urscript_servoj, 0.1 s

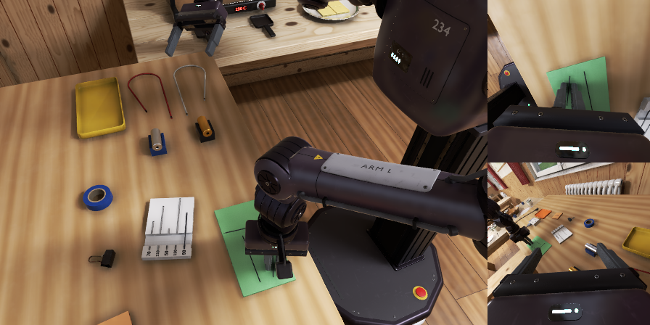R joints -11 61 35 111 -69 20 -106, 493 -326 231, 59 68 -43, 63 -73 -27, 110. L joints 98 33 -115 97 -69 4 -141, 485 148 17, 0 0 -100, 91 -41 0, 9. Torso joints 671. Camera 669 459 709, -25 -63 -74, -93 38 -1
servoj([-0.1949, 1.0604, 0.6189, 1.9448, -1.1994, 0.3457, -1.8521]) # right
rq_move(0) # right
servoj([1.7182, 0.5721, -2.0032, 1.6904, -1.2034, 0.0760, -2.4571]) # left
rq_move(234) # left
set_torso([0.671])

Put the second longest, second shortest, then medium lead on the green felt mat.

servoj([1.7193, 0.5719, -2.0025, 1.6912, -1.2046, 0.0766, -2.4561]) # left
rq_move(233) # left
